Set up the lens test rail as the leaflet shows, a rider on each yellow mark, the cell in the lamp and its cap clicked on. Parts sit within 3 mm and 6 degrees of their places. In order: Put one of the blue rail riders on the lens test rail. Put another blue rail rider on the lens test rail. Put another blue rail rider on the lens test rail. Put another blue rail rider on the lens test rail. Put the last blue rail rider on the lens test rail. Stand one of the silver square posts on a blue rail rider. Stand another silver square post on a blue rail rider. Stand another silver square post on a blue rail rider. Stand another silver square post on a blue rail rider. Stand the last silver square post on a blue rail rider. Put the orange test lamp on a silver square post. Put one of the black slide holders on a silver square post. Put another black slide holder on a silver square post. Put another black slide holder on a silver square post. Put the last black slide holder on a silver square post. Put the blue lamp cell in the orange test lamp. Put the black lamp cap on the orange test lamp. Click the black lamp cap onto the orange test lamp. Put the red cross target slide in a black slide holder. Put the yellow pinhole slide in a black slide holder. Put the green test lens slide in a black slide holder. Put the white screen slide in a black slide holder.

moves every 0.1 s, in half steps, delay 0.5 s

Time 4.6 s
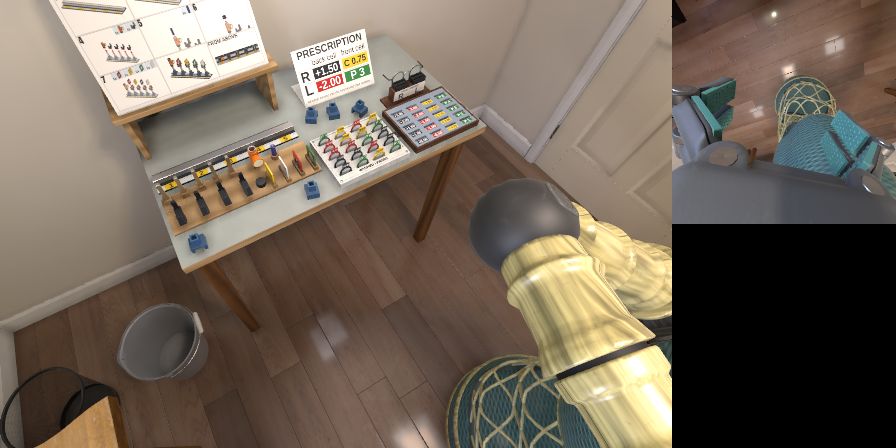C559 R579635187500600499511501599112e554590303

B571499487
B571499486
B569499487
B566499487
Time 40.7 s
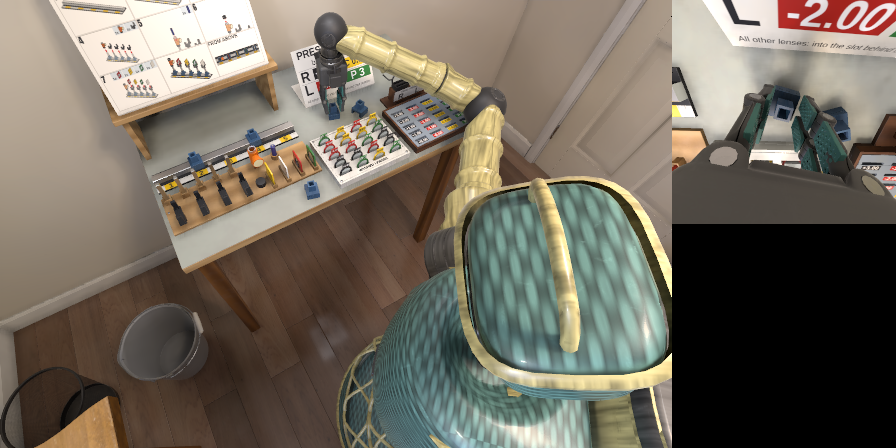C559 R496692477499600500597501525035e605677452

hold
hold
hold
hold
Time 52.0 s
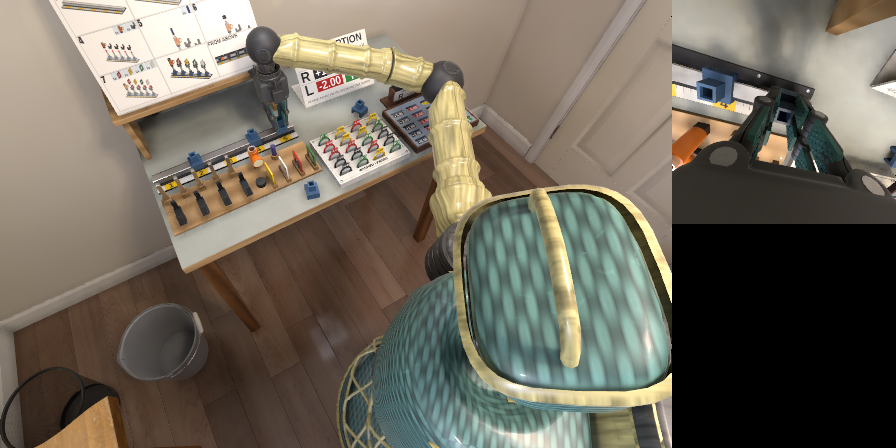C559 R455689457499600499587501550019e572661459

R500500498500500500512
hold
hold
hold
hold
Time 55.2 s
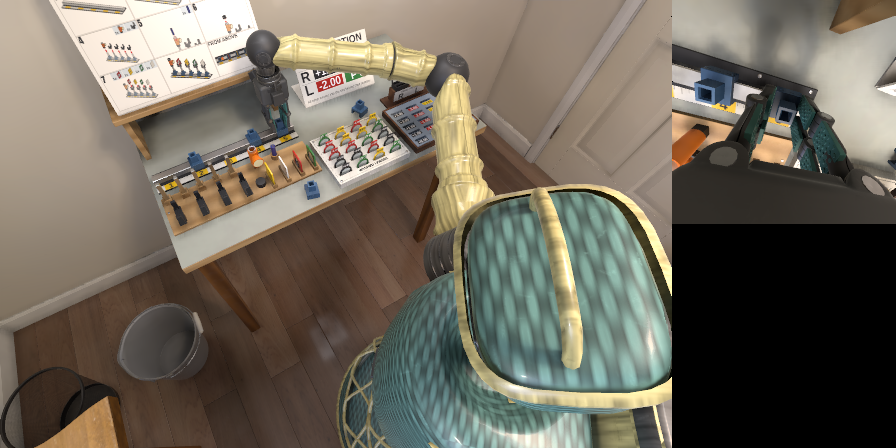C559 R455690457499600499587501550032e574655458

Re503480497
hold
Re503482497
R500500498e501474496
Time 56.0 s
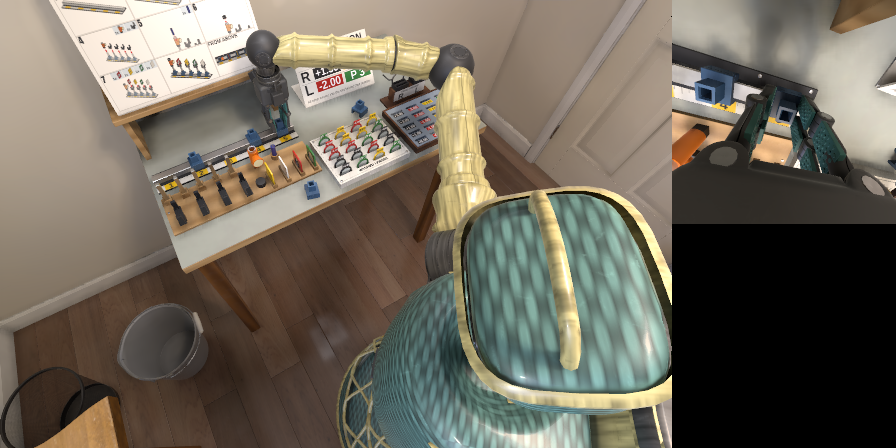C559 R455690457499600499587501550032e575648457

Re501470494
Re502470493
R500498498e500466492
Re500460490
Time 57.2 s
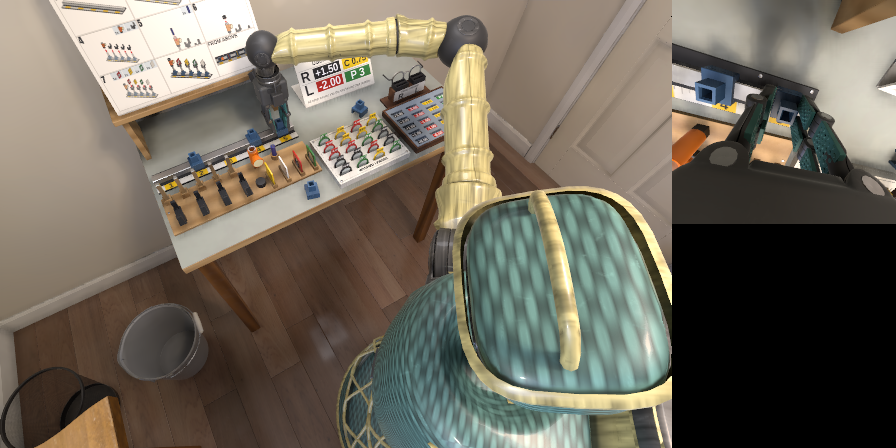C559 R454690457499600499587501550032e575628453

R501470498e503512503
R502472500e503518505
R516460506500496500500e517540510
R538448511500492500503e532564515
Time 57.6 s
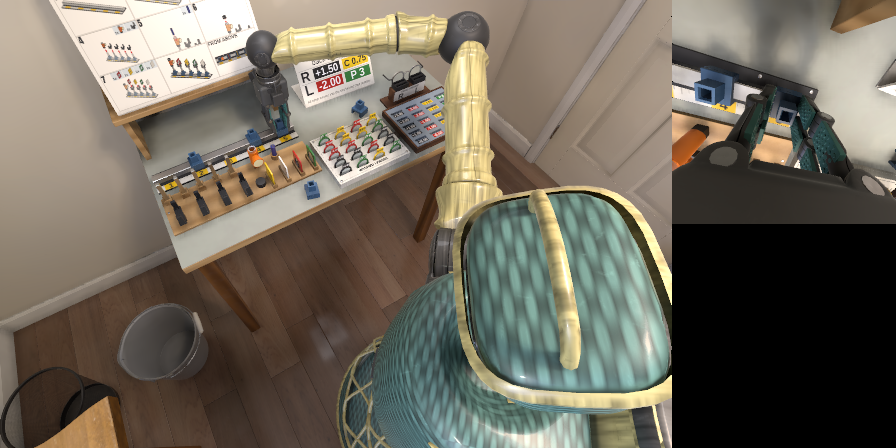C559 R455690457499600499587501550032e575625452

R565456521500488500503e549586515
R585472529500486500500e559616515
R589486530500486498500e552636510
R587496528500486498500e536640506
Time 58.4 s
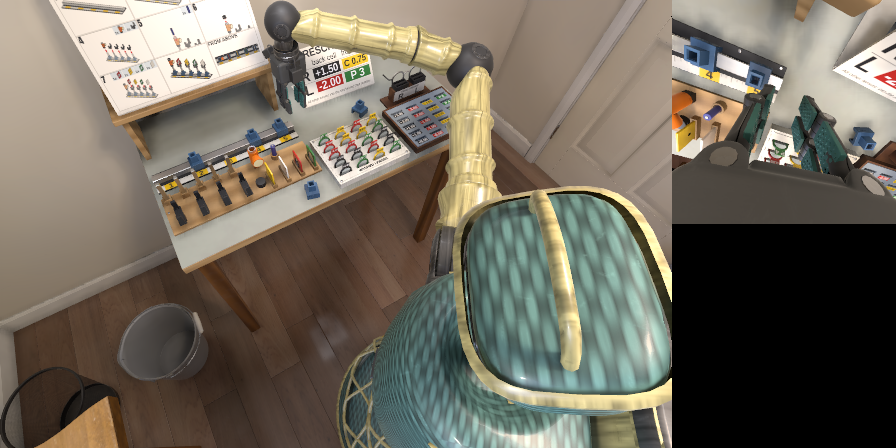C559 R470675462498600499582502557035e586646456

R511494495501496498500e510510498
R513496495
R514498497502498500500
R515500501502498500500
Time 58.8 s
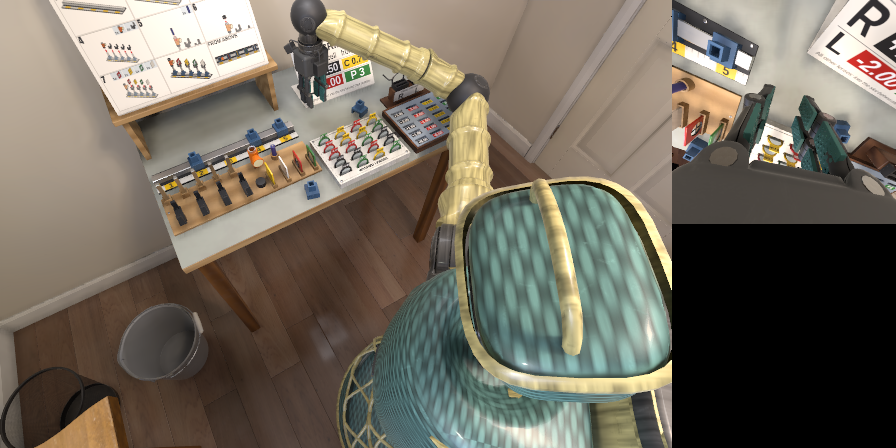C559 R483676468498600498578503563035e592669456

R515502503500498500500
R515504505500498500500
R516504506500498500500
R516504508500498498500
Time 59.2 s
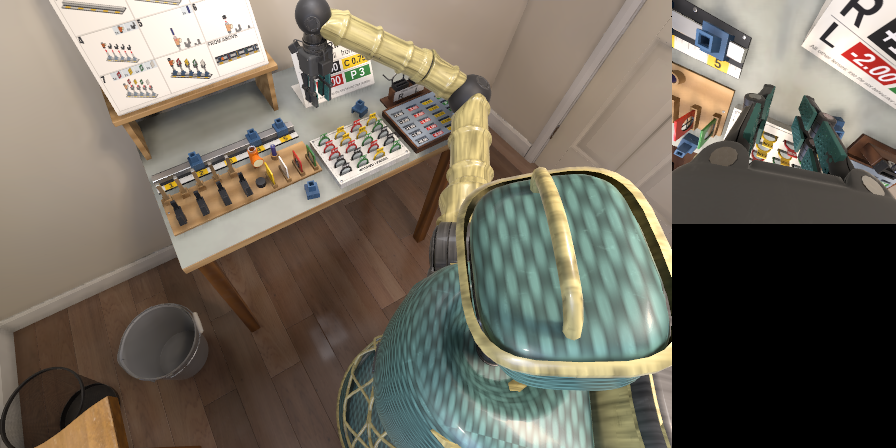C559 R486676468499600499577502564035e593670456

R516506508500496500500
R516506508
R526506512500496500500e529498493
R539508517500494500500
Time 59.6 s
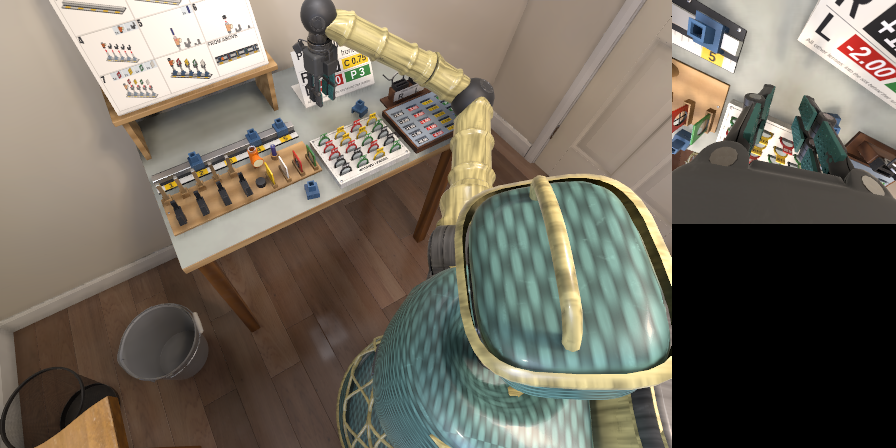C559 R489675468499600500576501565035e596672455

R554508520500492500500
R556506517500492500500e552494483
R558510519500492500500e553492481
R578512524500490498500e568504473
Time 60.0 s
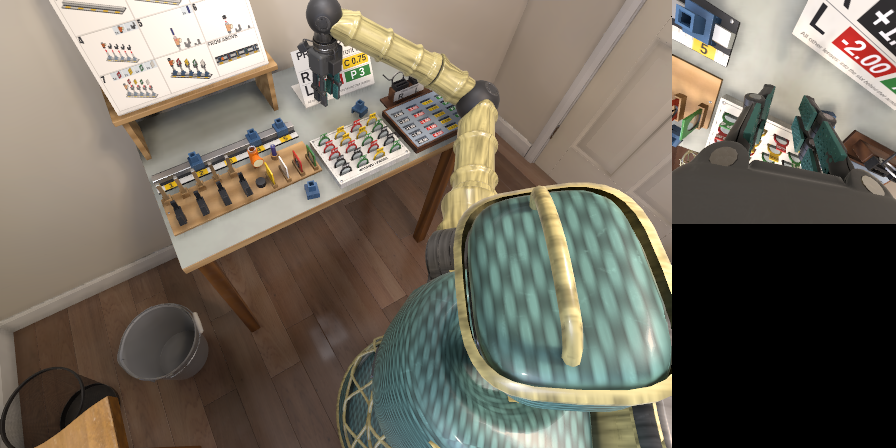C559 R493676470498600500574501567035e599673454

R586510525500490500500e575508468
R559506515500492500500e554504475
R524504505e528498487
R507500496502498500500e511494495
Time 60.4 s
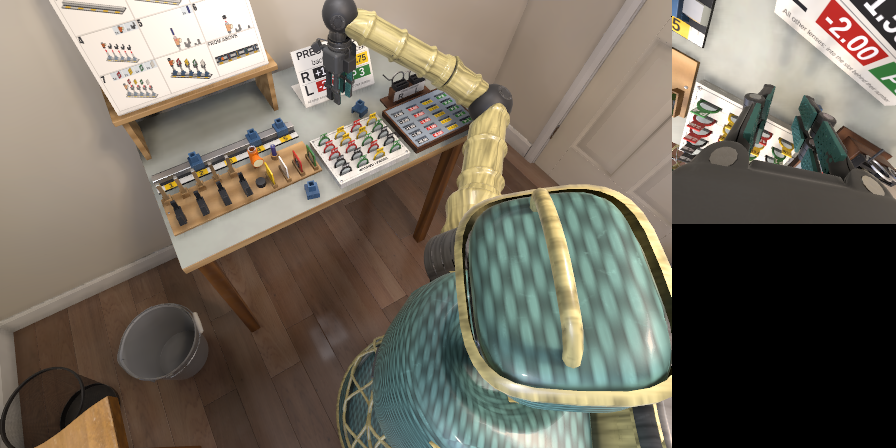C559 R502678474498600499571502571035e608674451

R502496493e511492495
Re509492496
hold
hold
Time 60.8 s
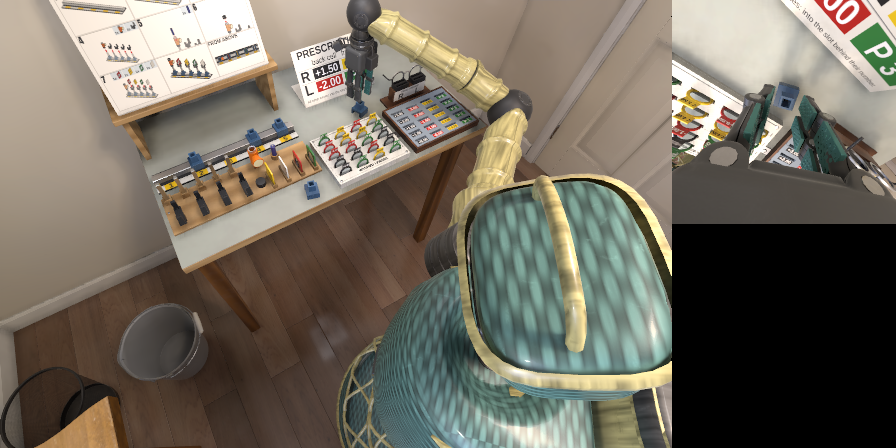C559 R517681479498600499566502575035e620675446

hold
hold
hold
hold
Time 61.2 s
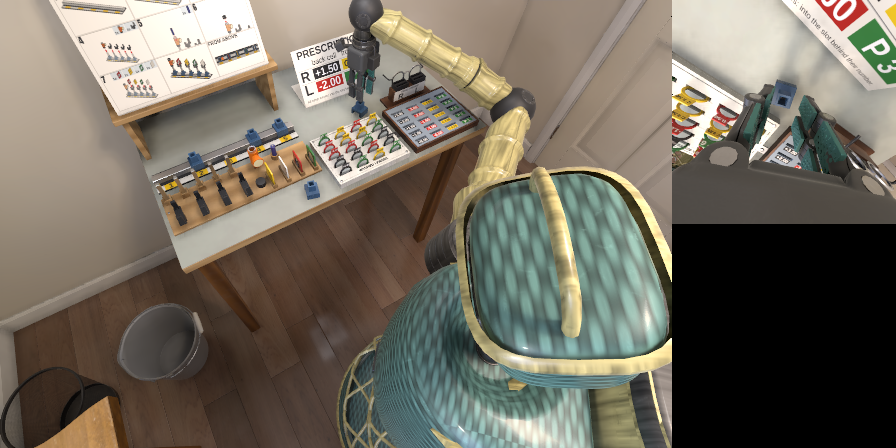C559 R518681479498600500566502576035e622673445

hold
R499504502
R499506502
hold
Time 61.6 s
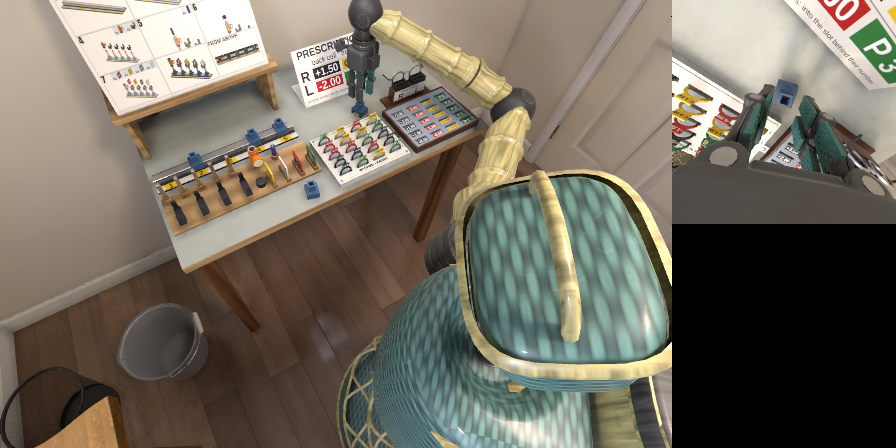C559 R518681479498600500566501576035e622673445

hold
hold
R500512500
R502524500500500498500
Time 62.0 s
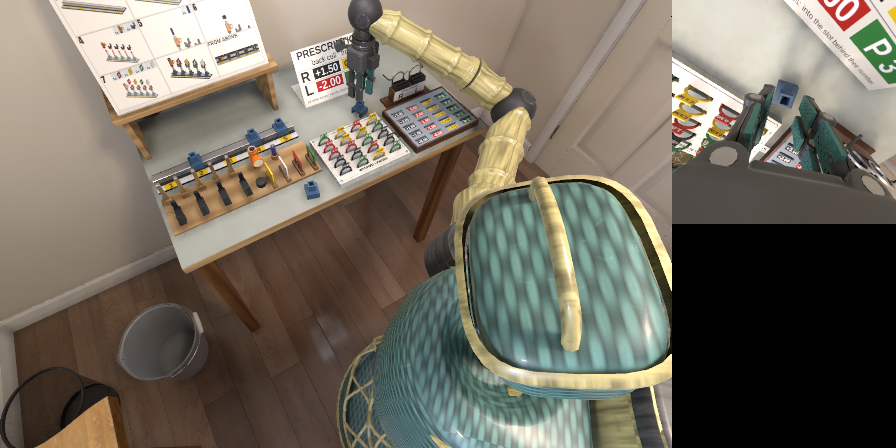C559 R517681479498600500566501575035e622673445

R502530500
R500530500
R500534498
R499536496
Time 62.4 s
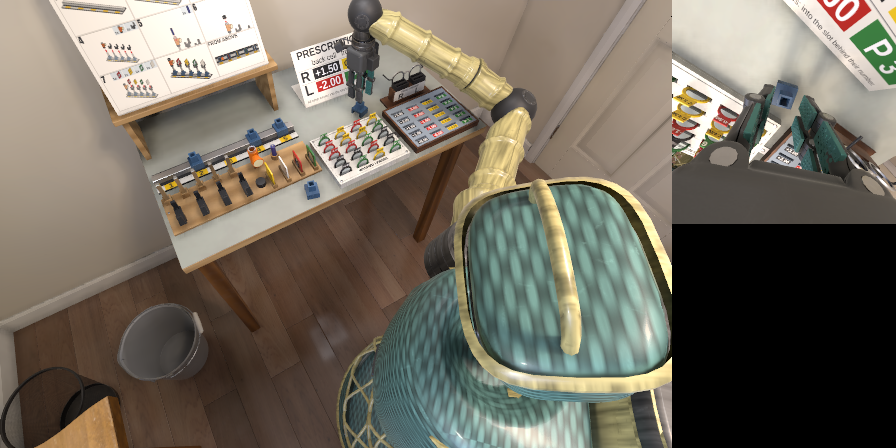C559 R517681479498600500566501576035e622673445

R499526496
R500510498
hold
R499500496500502500465
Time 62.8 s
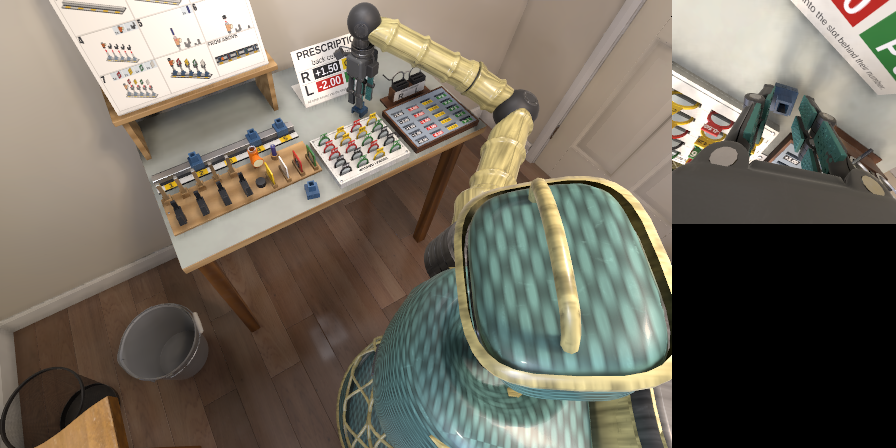C559 R518688480499600499566501576035e624674444

hold
R499500496
hold
hold
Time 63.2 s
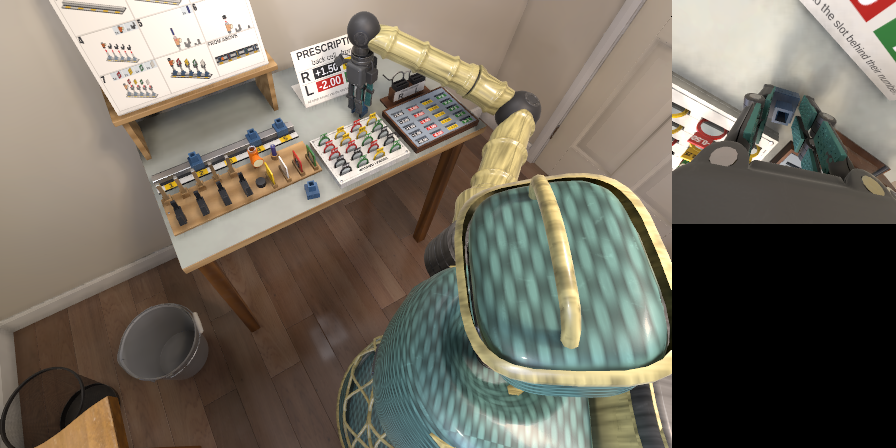C559 R518693480499600499566501576035e626674443

hold
hold
hold
R499498496
hold
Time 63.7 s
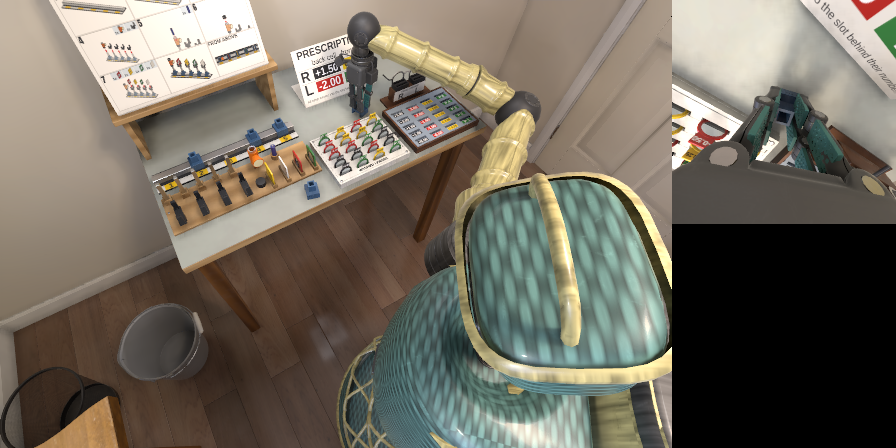C559 R518693479499600499566501575019e626674443

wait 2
Re509490496
Re511482495
Re513476495
Re511480495
R500498498
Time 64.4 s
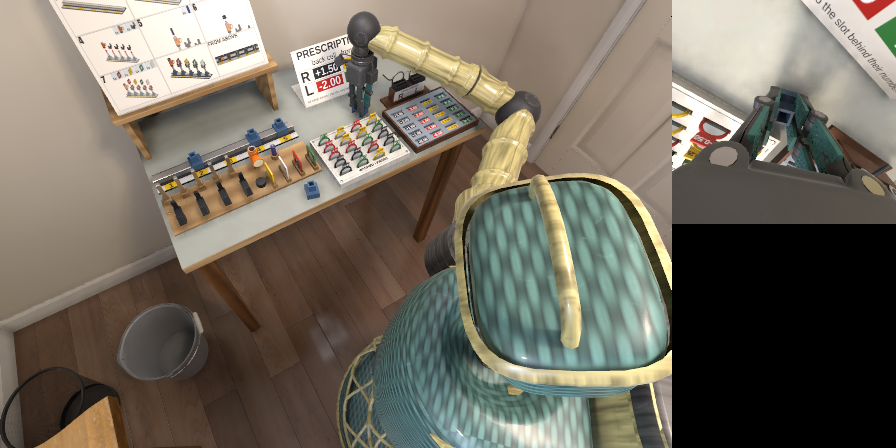C559 R517692479499600499566501575019e626674443

hold
hold
hold
hold
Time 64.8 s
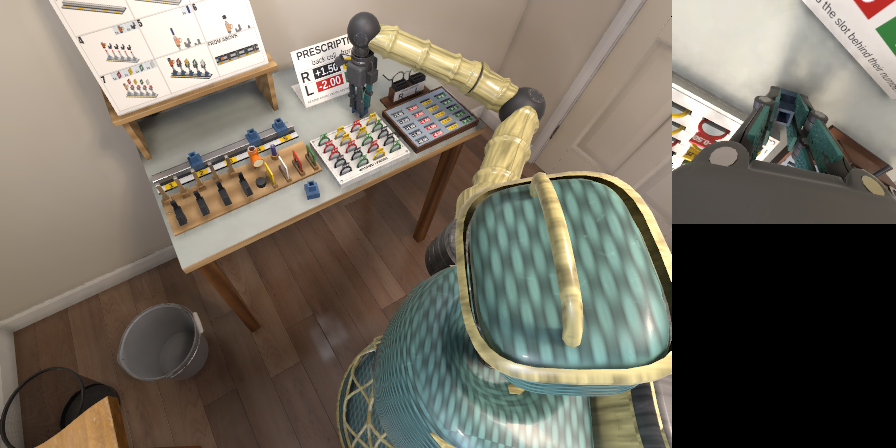C559 R518693479499600499566501575019e627671443

hold
hold
R500498498
hold
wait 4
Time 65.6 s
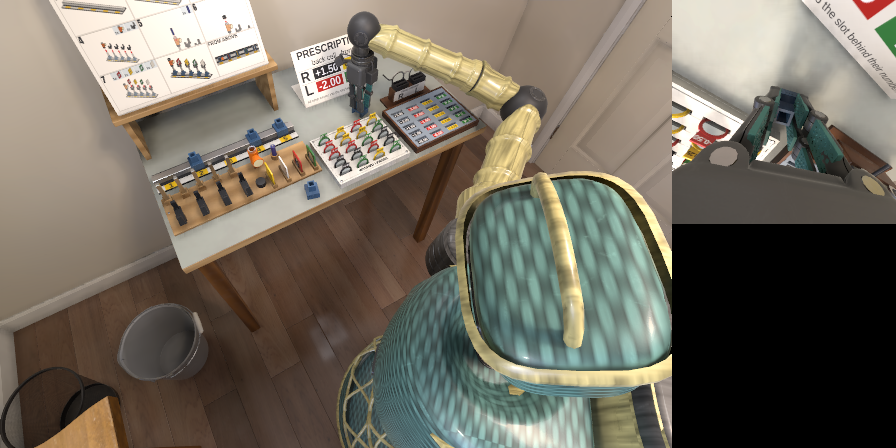C559 R518692479499600499566501575019e627669443

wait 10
R500488498
R500474498
R500458498
R500448498
R500440498
R500442498
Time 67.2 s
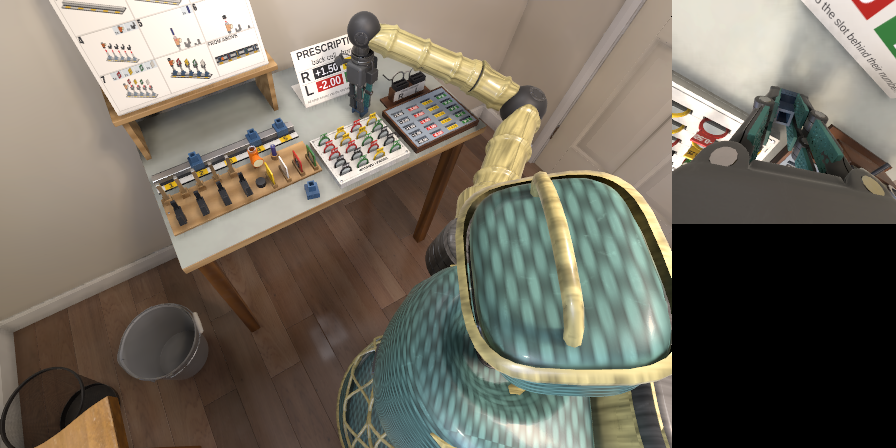C559 R518692479499600499566501575019e627669443

R499444496e487492507
R499450496e495478505
R476462487e484474510
R440476473502504500500e459482516
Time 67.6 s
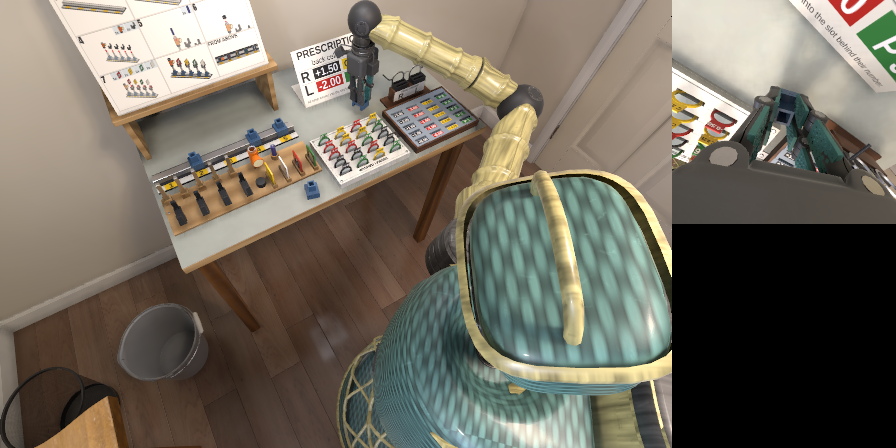C559 R518684479499600499566501575019e625669444

R413488461502508500500e440486525
R405498457500508498500
R405500457500508500500
R403502457500508502500
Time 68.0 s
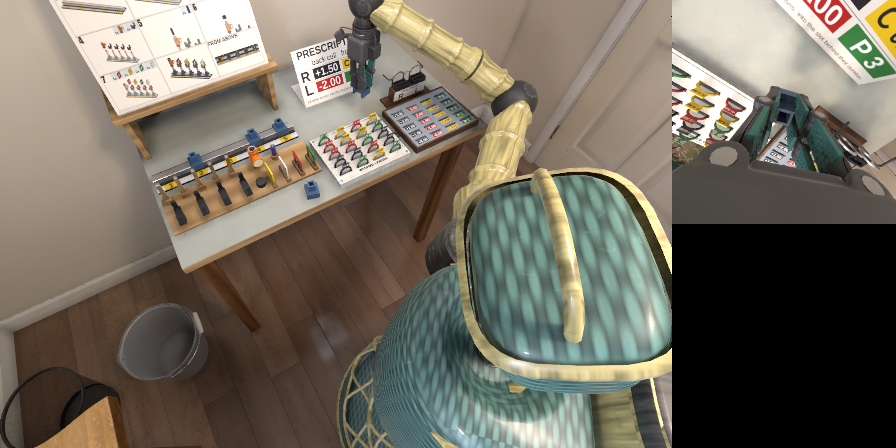C559 R518672479499600499566501575019e621667446

R403504457500508502500
R405506457500510500500
R406508459500510500500
R406508459500510500500
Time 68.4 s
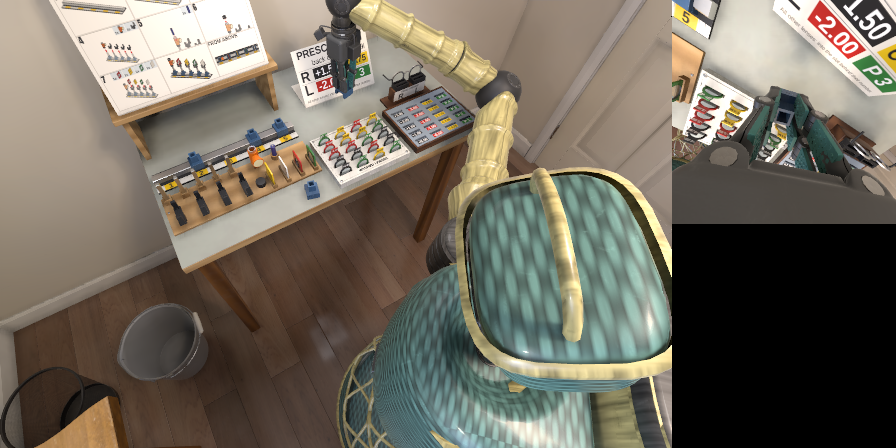C559 R502669472500600500569500572019e608663451

R406510461500510502500
R406512461500510502500
R407512463500510502500e419502505
R407512465500508502500e416504502
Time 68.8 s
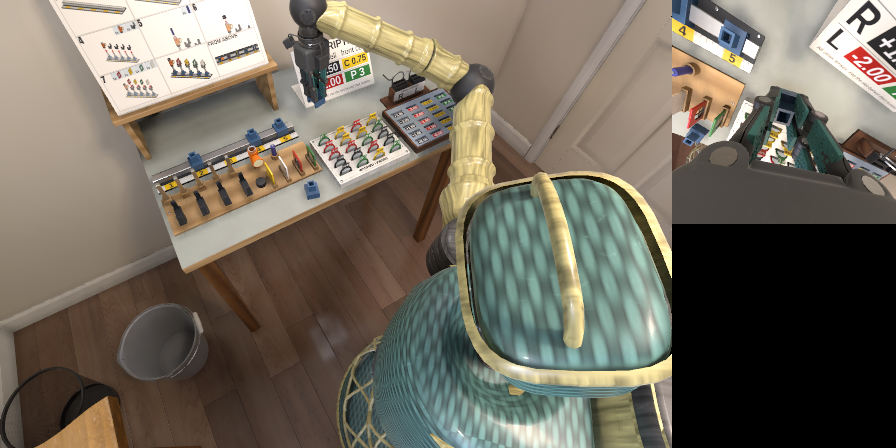C559 R481669463500600500574500567019e590661456

R407516465498508500500e413500498
R408514460498510500500
R407514456500510502500e416486491
R407516456502508501500e419482489
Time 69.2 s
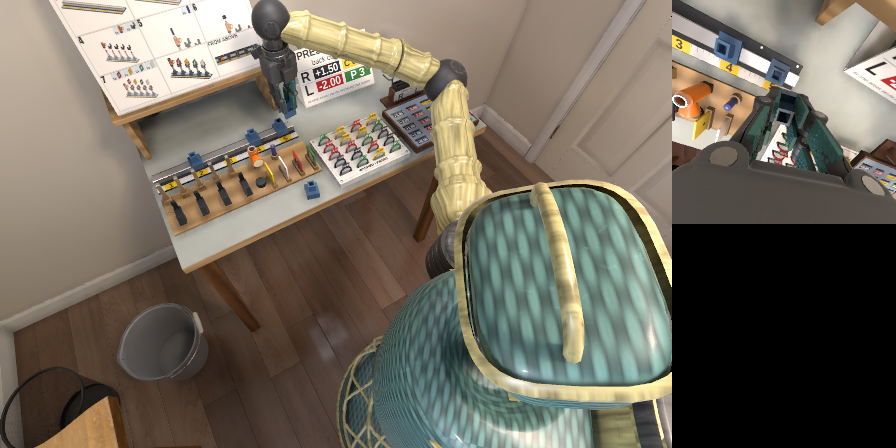C559 R461671454500600500579500561019e572660459

R412522457502508501500e427476487
R419528464500506502500e433478485
R441528475500506502500e452492489
R465524484
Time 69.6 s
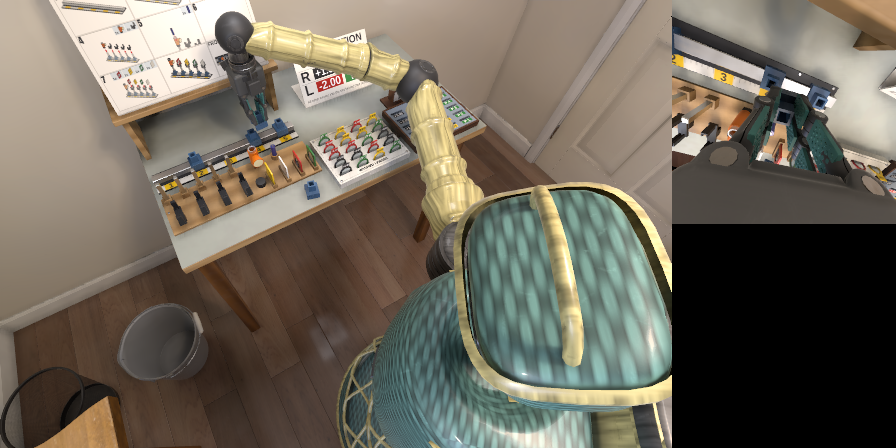C559 R440674446500600499583501556019e552659458

R487514491
R497506497
hold
hold
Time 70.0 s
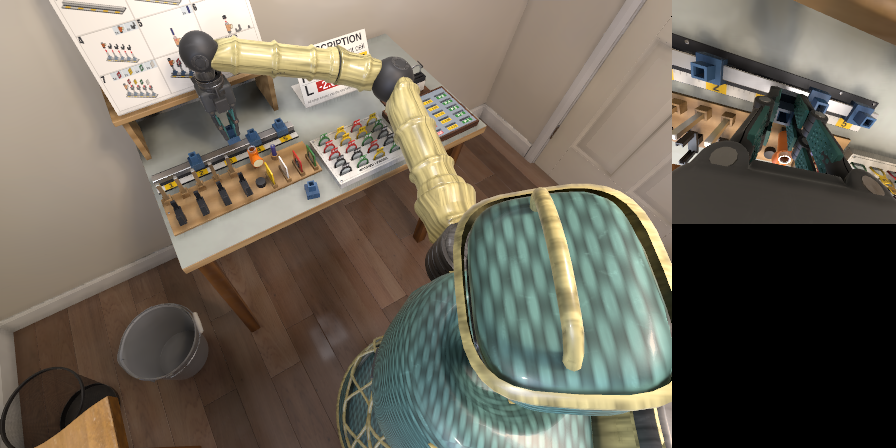C559 R421679437500600499586500551019e536655455

hold
hold
hold
R502498500
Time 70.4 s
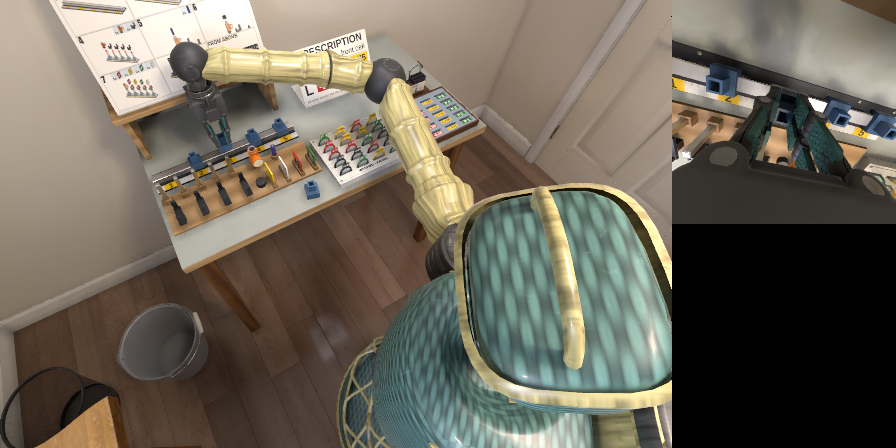C559 R416683435499600500587501549019e532656454

hold
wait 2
R500506498
R498516500
R498522500
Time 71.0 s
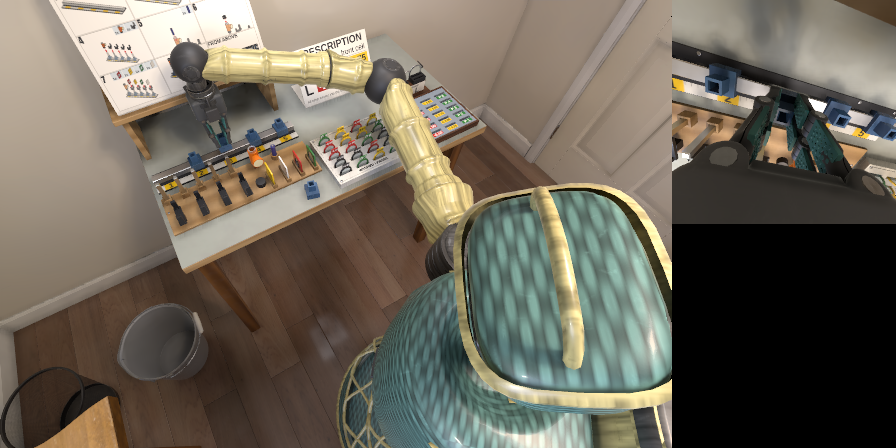C559 R416683435499600500587501549019e532656454

R500520500
R500514498
R500510498
R500508498
R500508498
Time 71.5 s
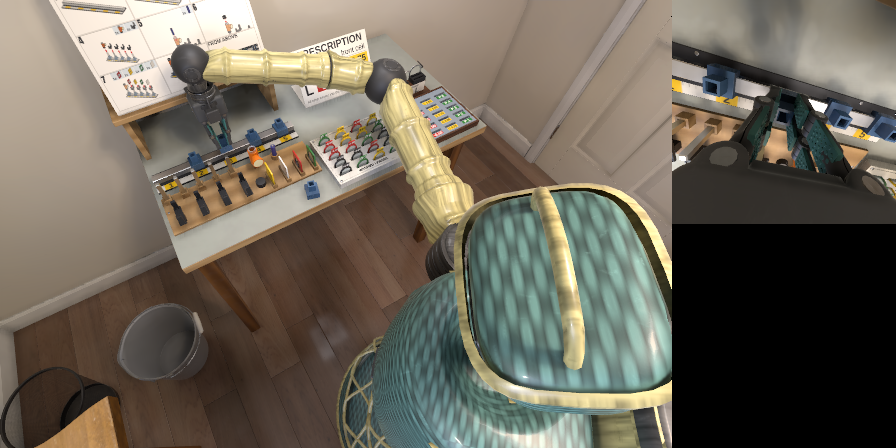C559 R416685435500600500587501549019e532656455

hold
hold
hold
R500498500498500500512
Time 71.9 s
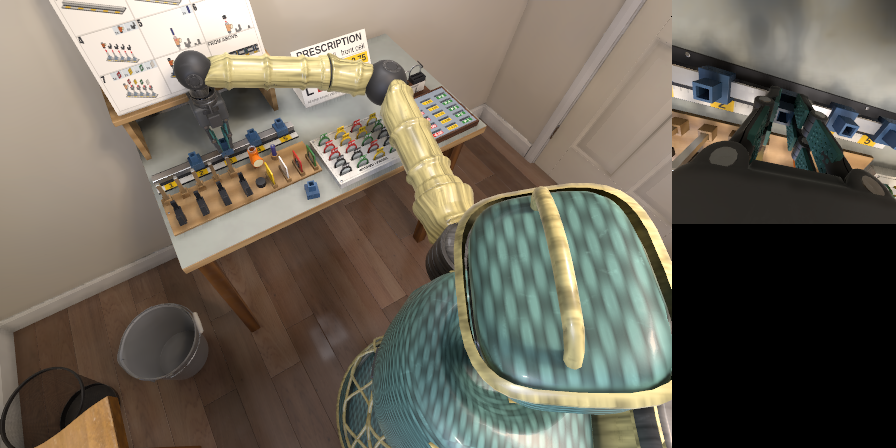C559 R416689435499600500587501549019e533657455

hold
hold
hold
hold
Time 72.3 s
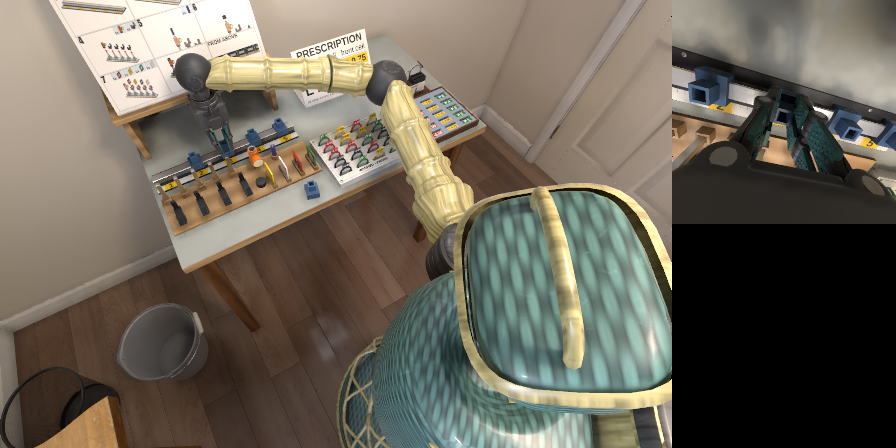C559 R416690435499600500587501549019e533657455

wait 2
Re502484500
Re506468499
R501498498e508462498
R501498498e508466498
Re508468498
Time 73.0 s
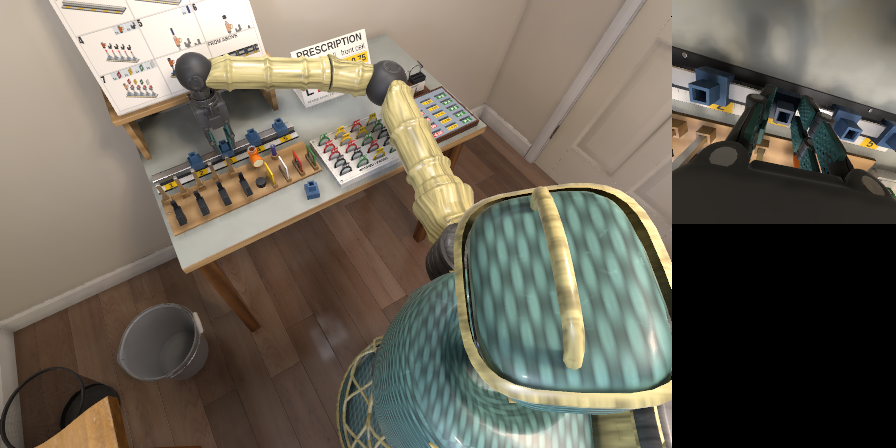C559 R416690435499600499587501549032e533658455

Re503470497
Re505468497
Re507468496
Re505466495
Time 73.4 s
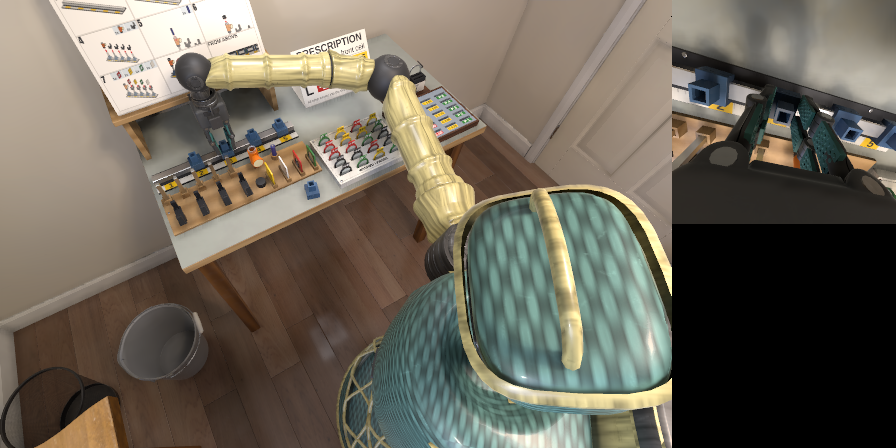C559 R416690435499600499587501549032e534652455

Re505466495
Re502464493
Re504462493
Re504460491
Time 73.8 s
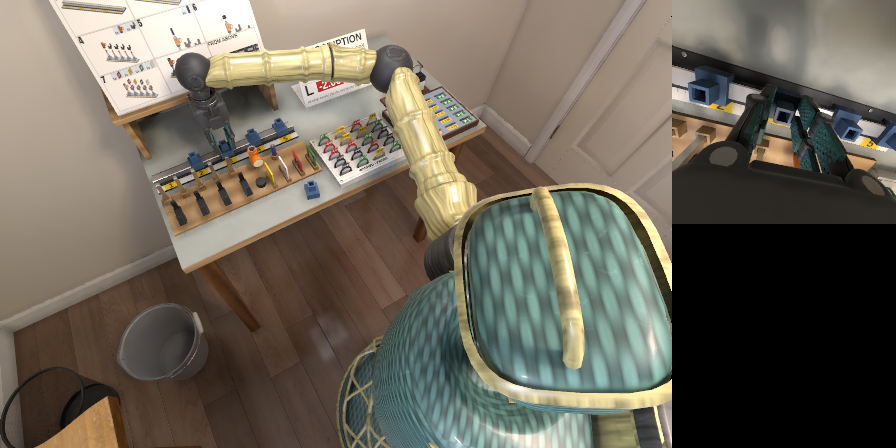C559 R416690435499600499587501549032e535645454

Re504462491
Re502462489
Re502462489
Re501460487
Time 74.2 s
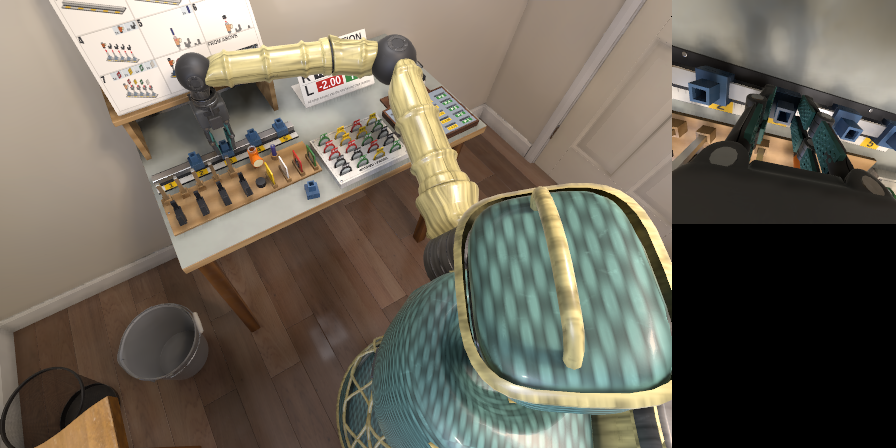C559 R416690435499600499587501549032e536638453

Re501462487
hold
hold
hold
